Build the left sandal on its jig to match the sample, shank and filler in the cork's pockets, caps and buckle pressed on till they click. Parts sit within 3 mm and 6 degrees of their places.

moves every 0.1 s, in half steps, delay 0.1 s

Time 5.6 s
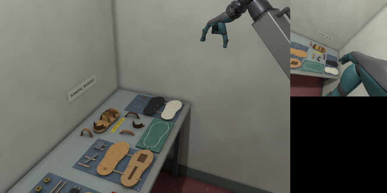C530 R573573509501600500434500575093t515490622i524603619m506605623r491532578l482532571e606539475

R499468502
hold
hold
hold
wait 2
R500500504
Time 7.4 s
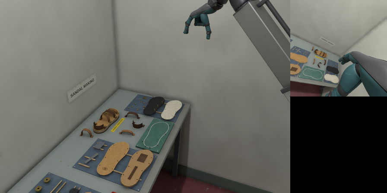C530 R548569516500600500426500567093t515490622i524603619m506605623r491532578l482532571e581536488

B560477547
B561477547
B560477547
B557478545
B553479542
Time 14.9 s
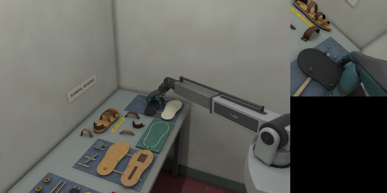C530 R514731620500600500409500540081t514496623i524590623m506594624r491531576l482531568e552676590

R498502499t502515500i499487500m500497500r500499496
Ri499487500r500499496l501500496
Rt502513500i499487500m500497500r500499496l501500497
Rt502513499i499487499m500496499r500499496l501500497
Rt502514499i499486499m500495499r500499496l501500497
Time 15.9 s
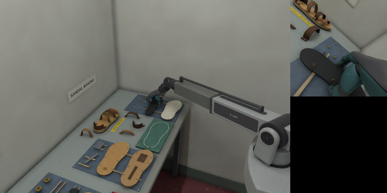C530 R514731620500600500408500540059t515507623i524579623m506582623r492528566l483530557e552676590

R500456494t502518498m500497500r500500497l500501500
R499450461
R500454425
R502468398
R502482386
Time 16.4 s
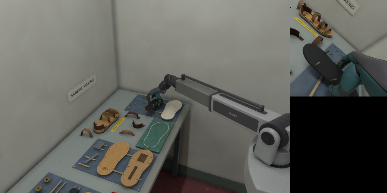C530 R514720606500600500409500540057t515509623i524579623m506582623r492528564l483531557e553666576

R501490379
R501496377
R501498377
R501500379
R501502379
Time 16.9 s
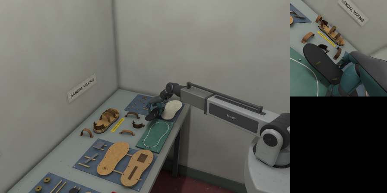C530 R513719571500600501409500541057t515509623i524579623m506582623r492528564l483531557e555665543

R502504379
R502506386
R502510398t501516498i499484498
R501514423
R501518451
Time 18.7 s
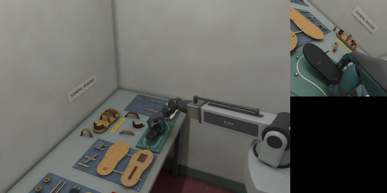C530 R513723539501600501408500540056t516510623i525580623m506582623r492528564l483531557e558668514

R498516499522500491500
R496518499522500491500
R497518501517500496500
R497518501
R499516502t501507499i499491499m500499500r500500499
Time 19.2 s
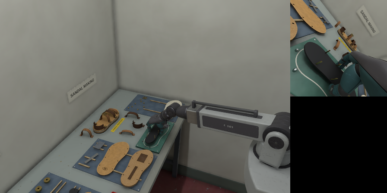C530 R513728540506598517408499540055t516510623i525580623m506582623r492528564l483531557e556673508

R499510502t499500500i499500500m501500500r499500500
Rt500499500i500501500m500501500r499500500
R500500500m500501500r500500499
Rt500499500i500499500r501500500
Ri500499500m500502500
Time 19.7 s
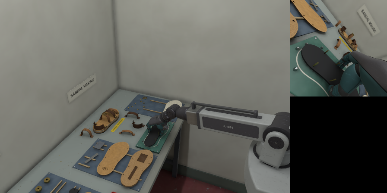C530 R513729540506598517408499540061t516508623i525583623m506583623r492528564l483531557e556674508

Rt500497499i500503500m500505500l500500501
Rt499495499i500508500m500509500r499501505l499501504
Rt499493498i499511498m500513499l500500506
Rt498491498i499514497m500516499r499503507l500500510
Rt498489499i500517495m500512500r500501504l500500506
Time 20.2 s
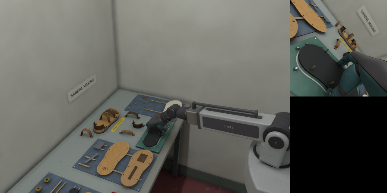C530 R513729540506598517409498540079t516499622i524593622m506594623r492529569l482532561e556673508

Rt500492500i500514495m500509500r500501503l500501504
Ri500505498r499501503l500501502
Ri500499500r499501503l500501502
Rt500501501l500501502
Ri500498501r500500502
R499500502501500498500l500500502
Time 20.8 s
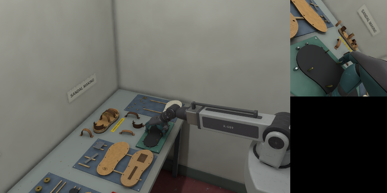C530 R513729540506598517408499540093t515488622i524605618m506605622r491532576l481533568e556674508

Rr500500501
Rt500501500r500500501
Rr500500501l501500501
Rl501500501
R500490500
R500470500l500500501
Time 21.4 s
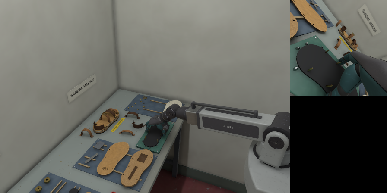C530 R513728540507598517408499540093t515490622i523604619m506605622r491532578l482532570e555673508

R492458482497500501500
R480460452495500502500
R469472424493500502500
R462484407493500502500
R459492397492500504500
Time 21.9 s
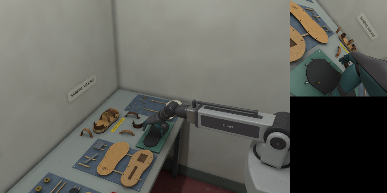C530 R507719525505599513409499540093t515490622i523604619m506605622r491532578l482532570e552665497

R460496395490500503500
R459498397490500503500
R458500397490500503500
R458502397490500503500
R458504397492500504500
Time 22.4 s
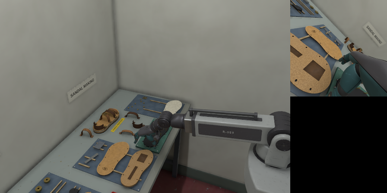C530 R495719495503600506409500541093t515490622i523604619m506605622r491532578l482532570e543664476

R461506400492500504500
R464508408490500503500
R470512427
R480518452495500502500
R488516474
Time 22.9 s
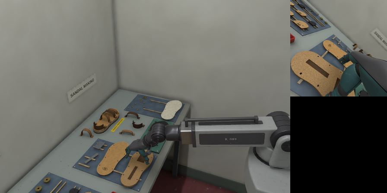C530 R486721473501600501409500541093t515490622i523604619m506605622r491532578l482532570e537666461

R496508492
hold
hold
hold
hold
R499516502498498499500
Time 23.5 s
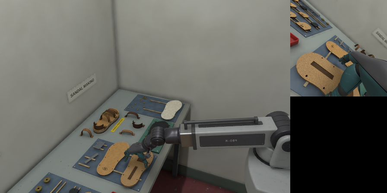C530 R485723471500600500409500541093t515490622i523604619m506605622r491532578l482532570e536668459

R502532501
R502536501
R501530503
R501516503
R499504502
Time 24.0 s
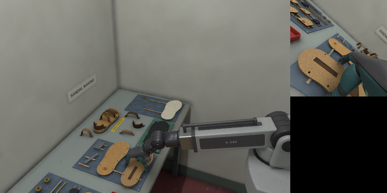C530 R485730471500600499409500540093t515490622i523604619m506605622r491532578l482532570e536674459

R499500502
Rt500504500i500497501m500495500
Rt500505500i500495501m500494500
R499502502t500505500i500496501m500494500
Rt500502500m500498500
R499500502t500499500i500498501
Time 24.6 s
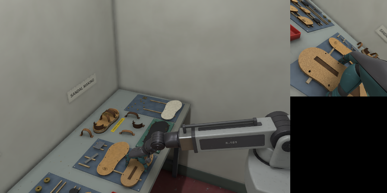C530 R485731471500600499409500540092t515493622i523600620m506601622r491532578l482532570e536674459

Ri500495502
Ri500499500
Rt500506501i500503499m500496501
Rt500514502i500501500m500493501r500499497l501500498
Rt501521502i500495501m500489501r500499496l502499496
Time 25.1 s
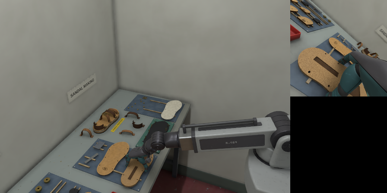C530 R485731471500600499409500540093t515493622i523600620m506601623r491532578l482532570e536674459

Rt500521502m500488501r500499496
Rt500520501i500493502m500486501r500499496l502499496
Rr500499496l502500496
Rr500499496l501499496
Rr500499496l501499496
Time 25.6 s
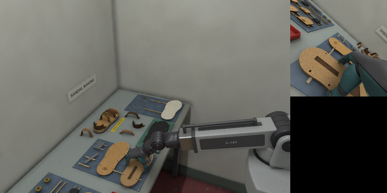C530 R485730471500600499409500540089t516495623i524599621m506601623r492530573l484531564e536674459

R499490502r500499496l500499496
R499470502
R505454515i500495501r500499496
R515446540r500499496l500501498
R525452569
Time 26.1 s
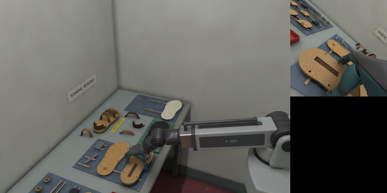C530 R486723473500600499409500540089t516495622i524598621m506600623r492528568l483530559e538666462

R533470594r500500496
R539484606
R542492610
R542496610
R540498611
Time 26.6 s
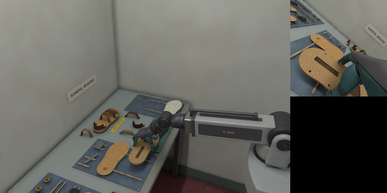C530 R496717497500600499408500540089t516495622i524598621m506600623r492528565l483531557e546663480

R540500611
R542502610503502499500
R540504605
R536508597
R530514580
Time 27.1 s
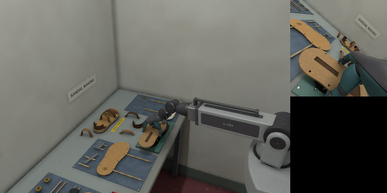C530 R509717529500600499409500541089t516495622i524598621m506600623r492528565l483531557e556663508

R520518555
R510516529
R502508511
hold
hold
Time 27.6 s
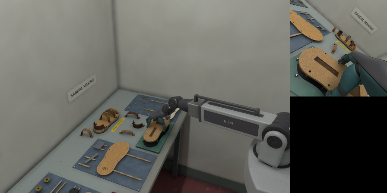C530 R514720539500600500409500541089t516495622i524598621m506600623r492528565l483531557e558666515

R500510500499500502500
R500520500497500503500
R498524499
R497524501500498500500
R499526502
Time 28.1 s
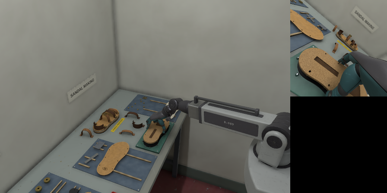C530 R514724539499600498409500541089t515495622i524598621m506600623r492528565l483531557e559670515

R500528500
R500518500
hold
Rt499520501i499495501m501487500r500501498
hold
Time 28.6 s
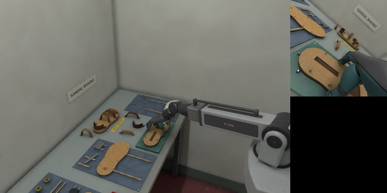C530 R514729539499600498408500540089t515495622i524599621m506600623r492528565l483531557e559673515

Rt499515501i499496501m500490501
Rt500505501i500499501m500497501r500499500
Rt501500500i501500500m499500500r500499501
Rt501499500m499500500
Rt500499500i500501500m500501500
Rt500499500
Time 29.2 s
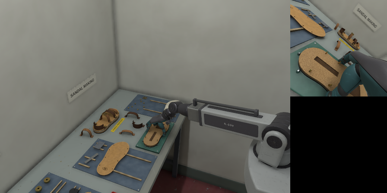C530 R514729539499600498408500540093t516493622i524601620m506603623r492528566l483531557e559673515

Rt500499500i500503499m500503500
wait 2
Rt500499500i500502499m500501500r500500503l499501504
R499498502t500498500r499502506l500500505
R499484502r499502507l500501509
R500468500r499501506l500500506
R498462499r500500505l500500503
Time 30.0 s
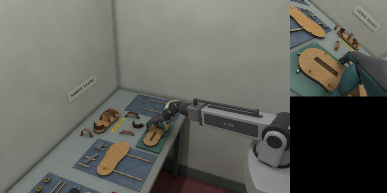C530 R514726539499600499408499540093t515490622i524604619m506605623r492530572l483531564e559670515

R497466501r500501503l500500502
R499480502r500501502l500501502
Rr500502502l500501505
Rr500501502
hold
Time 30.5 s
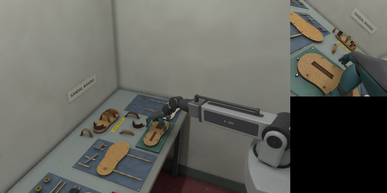C530 R514720539499600499408499540093t515490622i524604619m506605623r491531577l482532568e559666515

hold
Ri498500500m500494501
Ri496500500m499476499
Ri493499500m499448486
Ri493499500m500442471
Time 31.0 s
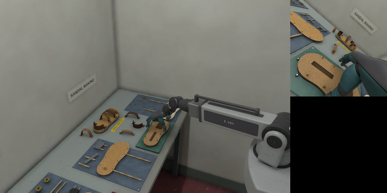C530 R514721539499600499408499540092t515490622i521604619m505591623r491531579l482532570e559666515

Rm501459471
Ri498500500m501479476
hold
Rm500496493
R496498499t500502500i500499501
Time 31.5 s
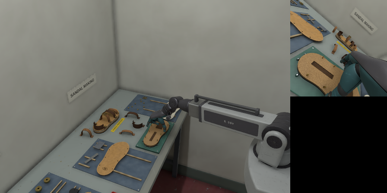C530 R514721539499600499408499540065t515490622i516603619m506537589r491531579l482532570e559666515

R486486493498502499500t500505500i500495502
R471474485497504501500t500508500i500492502
R443480470497506501500t499510500i499490503
R418494457495506502500t499510499i499491501
R402500448495508502500t500511493i500492496
